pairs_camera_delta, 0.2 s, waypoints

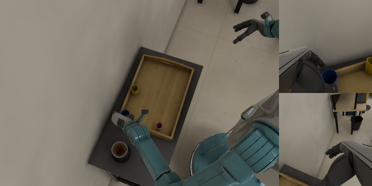R 407 -247 1191, -76 33 57, 27 -63 73, 96, tips 15 -12 123, 21 106 124, 4 106 125. L -68 99 1292, 17 -14 98, 97 21 -14, 28, tips 15 -16 124, 15 -76 125, 6 -44 74. Base. Camera 1284, -4 -40 -92

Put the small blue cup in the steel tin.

R: position x=+0 y=+0 z=+0 | L: position x=+0 y=-1 z=+2 rotation rx=+0.0 ry=-0.1 rz=+0.0 grip=-6 thumb thumb_x=+0 thumb_y=-3 thumb_z=+0 index index_x=+0 index_y=+5 index_z=+0 middle middle_x=+0 middle_y=+0 middle_z=-1 | base forward=+0 left=+0 turn_left=+0.0
